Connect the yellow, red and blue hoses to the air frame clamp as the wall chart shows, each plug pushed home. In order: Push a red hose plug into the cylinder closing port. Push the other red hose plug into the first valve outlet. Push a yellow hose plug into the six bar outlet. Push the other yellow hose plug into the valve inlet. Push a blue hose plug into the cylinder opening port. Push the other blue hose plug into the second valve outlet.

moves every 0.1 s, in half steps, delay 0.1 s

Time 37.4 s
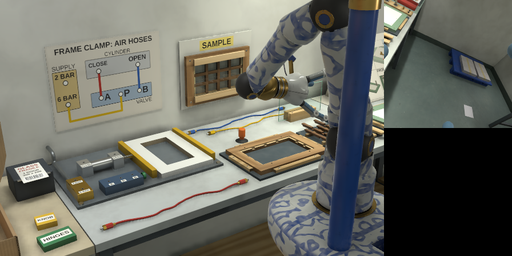C523 R594619588591521537538499407142t500418647i571541647m429541647e576551520

hold
R500494500
R500480500e500482500
R500464500e498464501
R500452500e504454500
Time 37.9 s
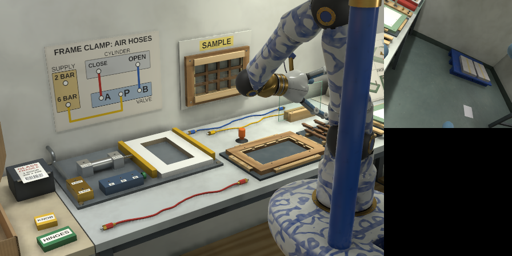C523 R594615588591521537538499407142t500418647i571541647m429541647e576547520

R502450499e510456501
R502452499e507456500
R500456500e503456501
R500464500e493460500
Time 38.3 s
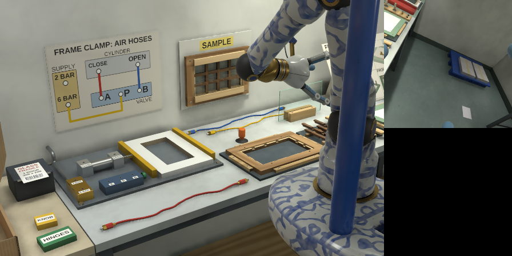C523 R594605588591521537538499407142t500418647i571541647m429541647e578537520

R501478502e483470499
R500492500
hold
R500500500
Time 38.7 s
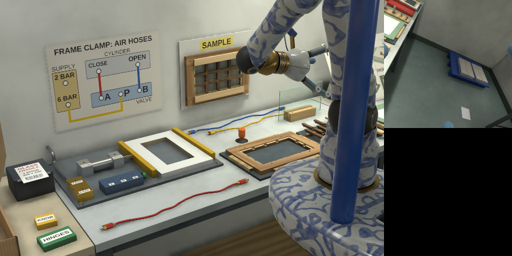C523 R594602588591521537538499407142t500418647i571541647m429541647e575534520

hold
hold
B500501500
B500505500
B501511500
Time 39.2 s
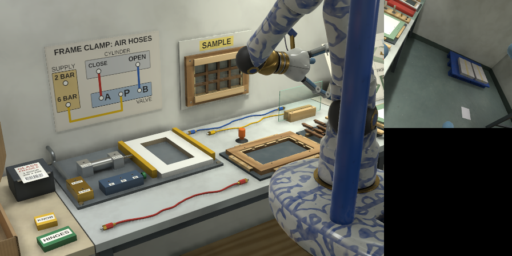C523 R594602588591521537538499407142t500418647i571541647m429541647e575534519

B502516500
B502520500
B502525500
B502530500
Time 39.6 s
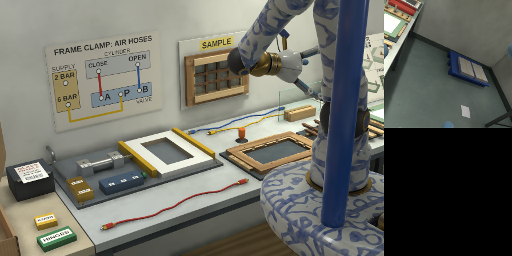C523 R586602584591521537538499407142t500418647i571541647m429541647e567534515

B503535500
B503539500
B503542500
B504545500
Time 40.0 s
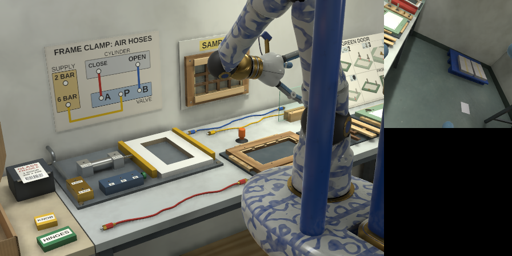C523 R572602576591521537538499407142t500418647i571541647m429541647e553534507

B504548500
B504551499
B504552499
B505554500
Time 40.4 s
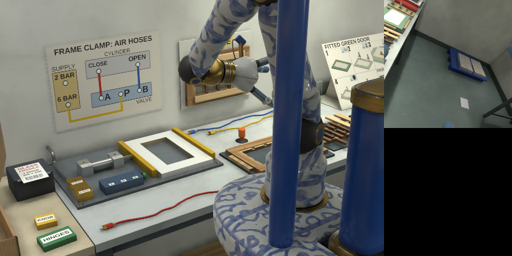C523 R553602566591521537538499407142t500418647i571541647m429541647e534534497

B505554500
B504555500
B504554500
B504553500
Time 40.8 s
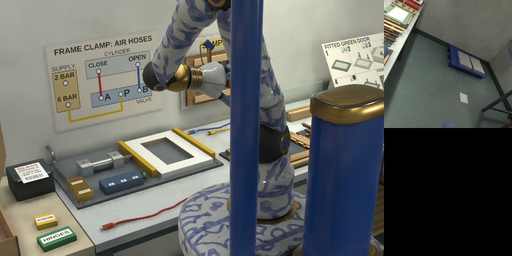C523 R532602554591521537538499407142t500418647i571541647m429541647e513534486

B504552500
B504550500
B504548500
B504544500
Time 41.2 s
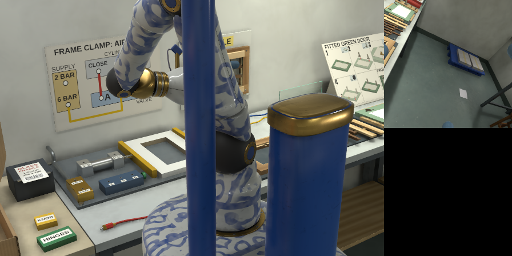C523 R513602544591521537538499407142t500418647i571541647m429541647e494534476

B504541499
B503538500
B502534500
B502529500
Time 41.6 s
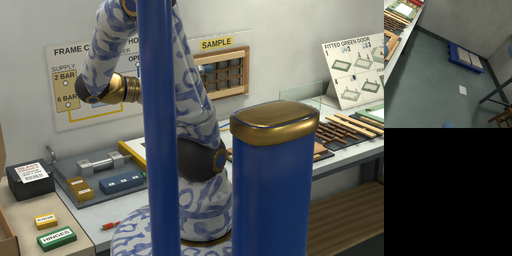C523 R498602536591521537538499407142t500418647i571541647m429541647e480534468

B502525500
B502520500
B501515500
B501509500
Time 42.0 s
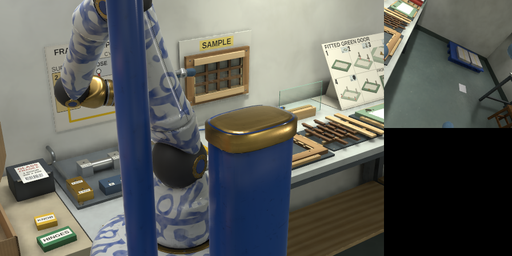C523 R491602532591521537538499407142t500418647i571541647m429541647e472534464

hold
hold
hold
hold
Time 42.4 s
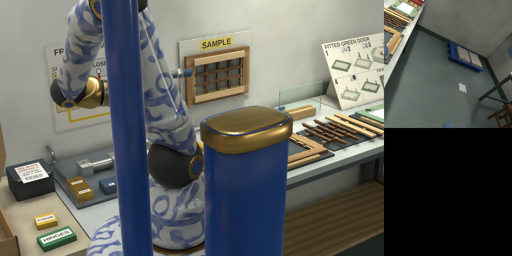C523 R490602532591521537538499407142t500418647i571541647m429541647e471534463

hold
hold
R483508510507504508500t500502500i498499500m502499500
R464518522515508517500t500508500i494496500m506496500
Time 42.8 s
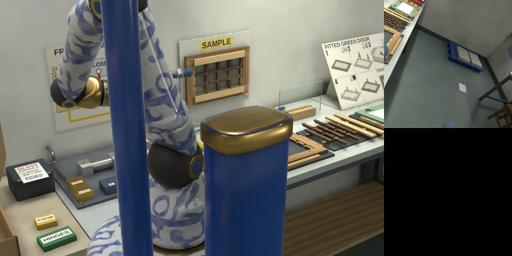C523 R489603533591522536537502407142t500419647i570541647m430541647e469534463

R450528533519510524500t500508501i496498501m504498501
R443536537524510528500t500509503i488493504m512493504
R442550540527512533500t500499499i499500499m501500499
R445560536529516536500t500503499i496497499m504497499e426540505
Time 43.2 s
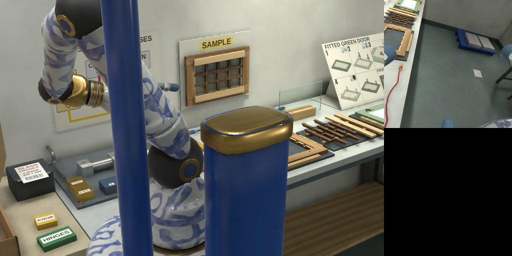C523 R477611540588533532525524406127t500428649i561535649m439535649e452541463

R457558529529526529500t500506498i496498497m504498497
R470550520528538518500t500509500i493496499m507496499
R479542520523548512500t500509499i491495499m509495499
R484536517520554506500t500508500i490494500m510494500
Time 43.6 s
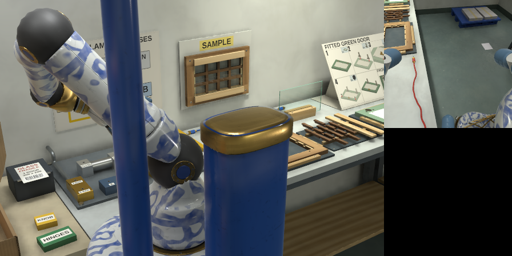C523 R470622544590541516496545411112t500435647i555532647m445532647e434553469

R488534514519556505500t500506500i490494500m510494500e438564568
R489534513519556505500t500506500i489494500m511494500e450562572
R491534512519556505500t500506500i490494500m510494500e466554575
R491532512519558505500t500507500i490494500m510494500e478548576
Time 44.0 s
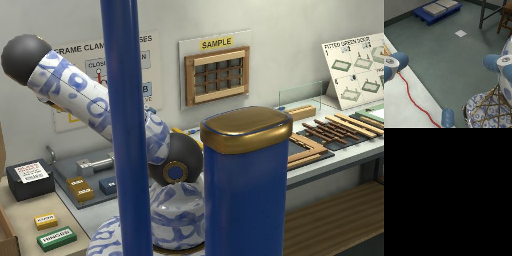C523 R467630546589543484460556428088t500443647i543525647m457525647e423567485

R491532512521558504500t500508500i490494500m510494500e487544576
R492532510521558504500t500508500i490494500m510494500e494540571
R494532509519556505500t500509500i489494500m510494500e501536567
R495532510520556506500t500512500i490494500m510494500e508530563
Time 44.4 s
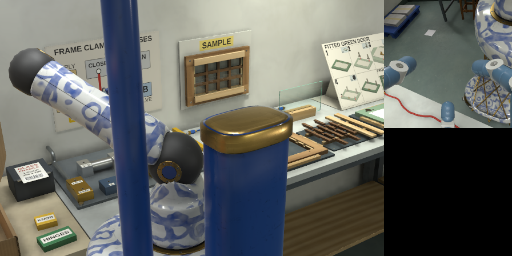C523 R464637547575550456434564460064t500453647i532518647m468518647e421576501

R495532510522558505500t500512500i491495500m510495500
R495532508521558504500t500512500i495498500m505498500
R494532506521558504500t500512500i496498500m504498500
R495532508521558504500t500508498i490494496m510494496e516514542
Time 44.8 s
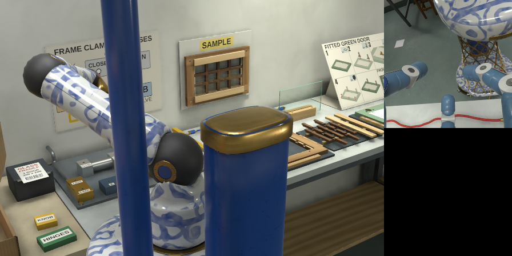C523 R461645549550560438424565501042t500468647i524514647m476514647e424581513

R497532507521558504500t500518493i476486488m524486488e518508538
R494532506522558505500t500503500i501500500m499500500e530486533
R494532506522558505500t500506499i496497499m504497499e531478528
R496532505521558504500t500494504i513508506m487508506e521486520
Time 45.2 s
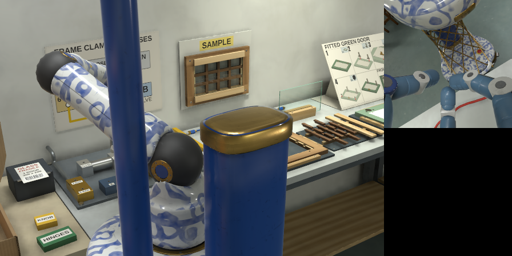C523 R459652550520571432432560542021t500478645i514508643m486508643e429580520

R494532506521556504500m492505503e514490512
R493532504521556504500e509492506
R495532503521558504500e505492501
R495532503521558504500e505490497
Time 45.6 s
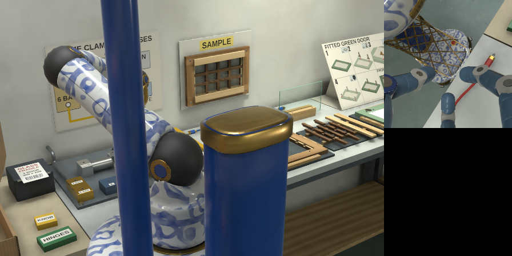C523 R457660552491580441456550575035t500474647i521513646m478513646e431579522

R492532502521556504500e502488492
R492532502521556504500e498490489
R494532501515556502500e498494492
R494534501507554500500e498504501
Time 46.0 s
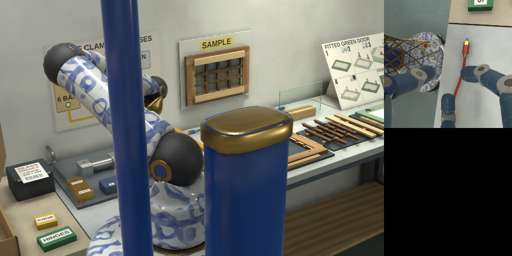C523 R455667553467586461491538592035t500474647i522513646m478513646e431577521

R492536502488550500500e506522525
R492536502469546503500e517538548
R492538502460544503500e523548556
R493538500459542502500e529544555
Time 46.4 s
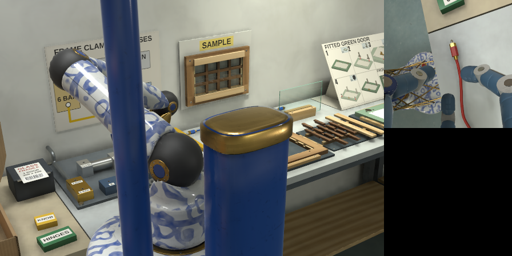C523 R452675553454579460522554581035t500474647i522513646m478513646e434584529

R493534497460540503500e542526554
R496532498463538504500e547518551
R496530498467536504500e550508544
R495526496471534502500e543512537
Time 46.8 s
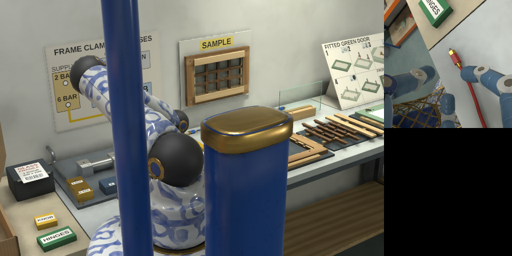C523 R451682553440566454540574553035t500474647i522513646m478513646e443589540

R495524496472530500500
R497522495475526501500e530520526
R499514498485516502500e525508518
hold
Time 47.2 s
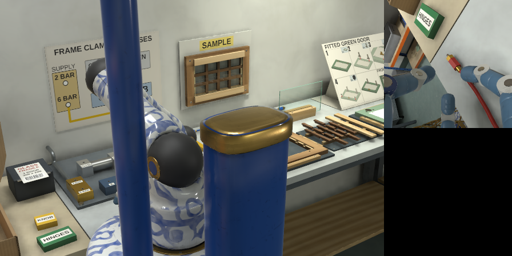C523 R450686552432557455548582531035t500474647i522513646m478513646e449593545

hold
hold
R495506496502502499500
R489512493t500503500i498499500m502499500
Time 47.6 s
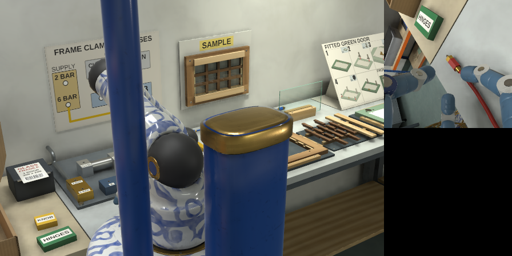C523 R449686552431557455548582531035t500474647i522513646m478513646e449593545

R484518489500502500500t500506500i496497500m504498500
R480522486500502500500
R479526485500504500500t500504500i496497500m504498500
R480528486t500502499i498499499m502499499
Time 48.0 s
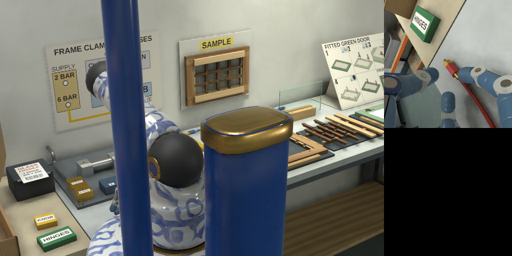C523 R445691549430557457549582530026t500480647i518510646m482511646e447595544

R485524490t500506498i494496498m506496498
R491518494t500503500i497498500m503498500
R495514496t500504501
R499510498t500503501i498499501m502499501
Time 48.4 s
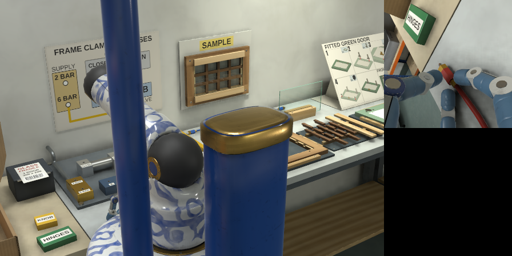C523 R443695548430557457549582530016t500484646i514507646m485508645e446597544

R500508500t500504500i497499501m502499501
R500508500t500505500m503500501
R499506498t500505500i496501501m504501501
Rt500505500i496501501m504502501
